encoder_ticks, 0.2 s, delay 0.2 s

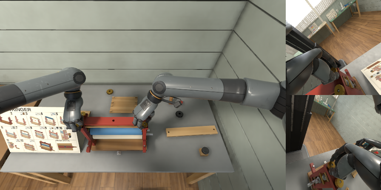R joints 63 49 -77 109 106 -58 -62, 426 -8 286, 0 -1 -100, -55 84 -1, 15, tips 14 31 123, 25 64 124, 6 60 123, -13 40 62. L joints 48 69 -63 105 103 -102 -133, 424 297 286, 0 -1 -100, 100 3 0, 15, tips 19 -31 123, 25 -60 124, 6 -64 124, -13 -41 58. Torso joints 861. Base. Head 0 50. Camera 129 1 851, 63 0 -77, 0 -100 0
2769,2607,1172,3292,3249,1386,1343,15,14,31,123,25,64,124,6,60,123,-13,40,62,2592,2833,1335,3246,3225,892,535,15,19,-31,123,25,-60,124,6,-64,124,-13,-41,58,861,0,0,2048,2047,2623

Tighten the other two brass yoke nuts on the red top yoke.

2705,2723,1096,3476,2784,1624,2038,0,21,49,117,24,54,121,6,54,121,-13,41,59,2608,2815,1309,3276,3164,851,456,0,16,-48,118,25,-55,122,6,-57,121,-13,-43,56,861,0,0,2048,2047,2622
